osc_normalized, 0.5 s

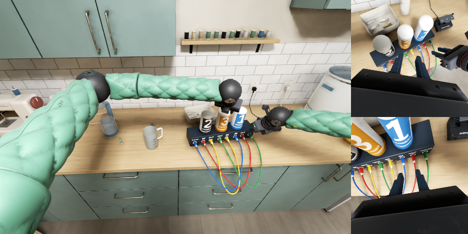R 815 -367 162, 47 14 -87, 29 -96 0, 32. L 793 -192 311, 56 -22 -80, -40 -92 -2, 32. Base. Head 6 38. Camera 153 3 752, 78 8 -62, 10 -99 0

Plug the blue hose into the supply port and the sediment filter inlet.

done
